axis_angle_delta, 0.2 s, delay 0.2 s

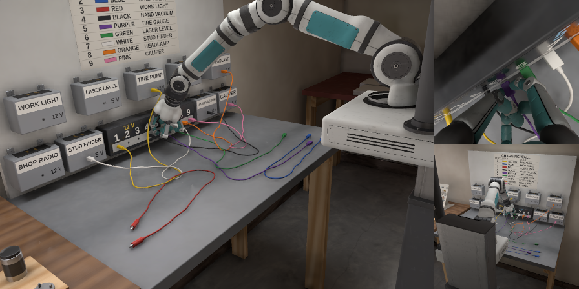R 843 150 77, 56 0 -83, -83 0 -56, 39, tips 0 28 100, 14 3 145, 16 22 109, -16 22 108, -14 3 144. Base. Camera -191 1038 526, 60 -71 -36, -78 -63 -5

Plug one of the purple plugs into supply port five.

position: 0.5 0.0 0.3; rotation: 0.26 -0.96 0.12 0.3; gripper: 3.9; thumb: 0.0 0.0 0.1; index: -1.2 -0.4 -0.5; middle: 0.0 0.0 0.0; ring: 0.0 0.0 0.0; little: 1.2 -0.4 -0.5
base: 0.0 0.0 0.0
